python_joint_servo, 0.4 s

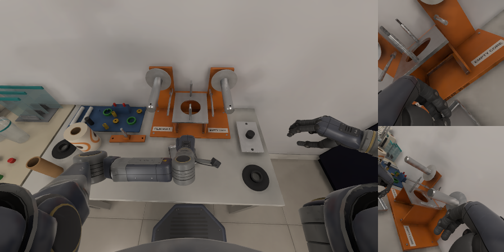R joints 98 39 -45 102 102 -102 -55, 348 -362 261, 31 35 -88, 59 66 47, 30, tips 14 25 124, 23 70 125, 6 69 126, -10 40 66, -22 39 60. L joints 24 43 -106 111 -8 -93 86, 395 -4 84, 21 0 -98, -98 3 -21, 0, tips 16 -42 123, 23 -54 125, 6 -50 125, -10 -40 62, -21 -39 56. Torso joints 579. Base. Head 0 54. Camera 105 -1 670, 58 0 -81, 0 -100 0
right.servo_j([1.716, 0.684, -0.787, 1.786, 1.777, -1.788, -0.955])
right.gripper.move(0.030)
right.move_thumb(0.014, 0.025, 0.124)
right.move_index(0.023, 0.070, 0.125)
right.move_middle(0.006, 0.069, 0.126)
right.move_ring(-0.010, 0.040, 0.066)
right.move_little(-0.022, 0.039, 0.060)
left.servo_j([0.420, 0.749, -1.855, 1.936, -0.142, -1.632, 1.504])
left.gripper.move(0.000)
left.move_thumb(0.016, -0.042, 0.123)
left.move_index(0.023, -0.054, 0.125)
left.move_middle(0.006, -0.050, 0.125)
left.move_ring(-0.010, -0.040, 0.062)
left.move_little(-0.021, -0.039, 0.056)
torso.move(0.579)
base.move(0.000, 0.000, 0.000)
head.move(0.000, 0.949)

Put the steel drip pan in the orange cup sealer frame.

right.move_index(0.024, 0.070, 0.125)
right.move_middle(0.006, 0.070, 0.125)
right.move_little(-0.021, 0.039, 0.060)
left.servo_j([0.444, 0.734, -1.891, 1.945, -0.178, -1.632, 1.536])
left.move_thumb(0.016, -0.047, 0.122)
left.move_index(0.023, -0.050, 0.124)
left.move_middle(0.006, -0.049, 0.124)
left.move_ring(-0.010, -0.040, 0.065)
left.move_little(-0.021, -0.039, 0.059)
